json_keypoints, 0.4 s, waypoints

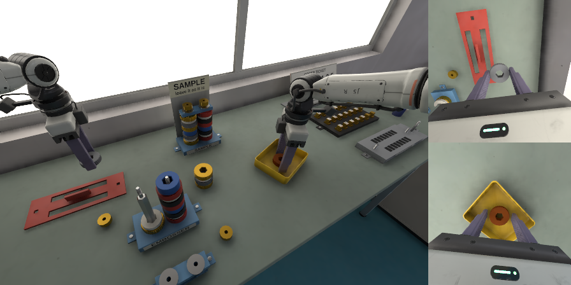R 571 -267 866, 0 0 -100, -98 21 0, 70. L 563 330 929, 1 1 -100, 91 40 1, 55. Base. Head -4 41. Camera 154 -6 1328, 75 -6 -66, -8 -100 0
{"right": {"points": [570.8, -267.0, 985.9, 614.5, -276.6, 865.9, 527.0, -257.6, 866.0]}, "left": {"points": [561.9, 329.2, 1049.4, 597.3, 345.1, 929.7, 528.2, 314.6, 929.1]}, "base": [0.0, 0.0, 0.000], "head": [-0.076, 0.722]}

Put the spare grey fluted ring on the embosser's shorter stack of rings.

{"right": {"points": [570.4, -267.6, 1000.1, 614.1, -277.3, 880.1, 526.7, -258.2, 880.1]}, "left": {"points": [494.5, 254.0, 1111.6, 524.4, 266.7, 991.5, 464.0, 240.7, 991.7]}, "base": [0.1, 0.1, 0.000]}
